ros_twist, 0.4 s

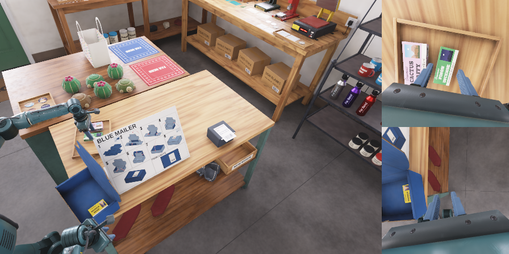R 388 -266 113, 41 11 -91, 5 -99 -11, 28. L 630 303 50, 12 -8 -99, -60 -80 -1, 59. Base. Camera 339 -695 1054, 52 46 -72, 69 -72 4

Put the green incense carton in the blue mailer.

right_twist: {linear: {x: 0.000, y: 0.000, z: 0.000}, angular: {x: 0.00, y: 0.00, z: 0.00}}
right_gripper: {position: 0.028}
left_twist: {linear: {x: -0.002, y: 0.001, z: -0.057}, angular: {x: 0.00, y: 0.00, z: 0.00}}
left_gripper: {position: 0.054}
cmd_vel: {linear: {x: 0.000, y: 0.000}, angular: {z: 0.000}}
